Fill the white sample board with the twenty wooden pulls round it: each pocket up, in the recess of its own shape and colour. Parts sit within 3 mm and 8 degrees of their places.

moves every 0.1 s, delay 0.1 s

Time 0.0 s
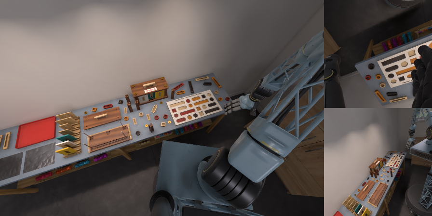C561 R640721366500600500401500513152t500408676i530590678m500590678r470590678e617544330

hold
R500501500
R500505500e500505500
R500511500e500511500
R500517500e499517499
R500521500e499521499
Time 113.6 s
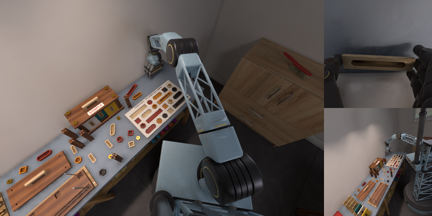C561 R484725470499600501425500433147t500415677i530580680m500585677r470580679e521600375

R506489449
R504489443e498448479
R502489437499499500500
R500489432
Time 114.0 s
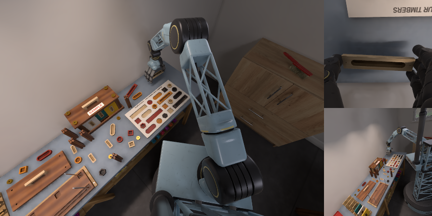C561 R486721450499600501426500433147t500415677i530579680m500585677r470579679e523577368

R498490430499498499500
R494492428
R488493428
R483496429498499500500
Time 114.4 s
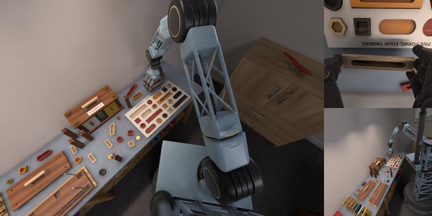C561 R486716423500600501427501431147t500414677i530579680m500585677r470579679e520558356

R478500431498498500500e477477473
R471504433
R464506437499498500500
R459509443
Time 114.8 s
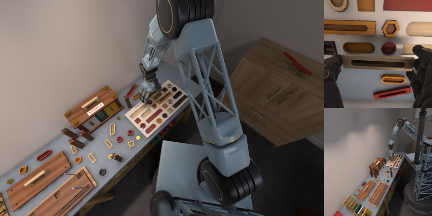C561 R478716395500600500429500430147t500414677i530579680m500585677r470579679e512548345

R457511450499498500500
R459512461
R466511474
R480512487500499500500
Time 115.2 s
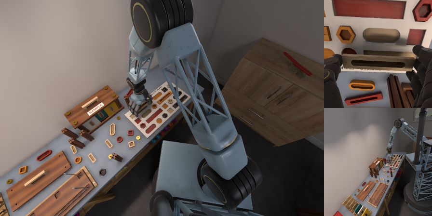C561 R462720374500600500430500428147t500414677i530579680m500585677r470579679e498548336

R492513495
R499510499
hold
hold
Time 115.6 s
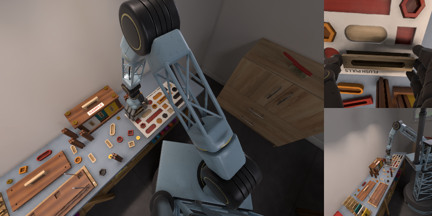C561 R457725370500600500431500428147t500414677i530579680m500585677r470579679e492551335

hold
hold
R500502500
R499505500
R499506500
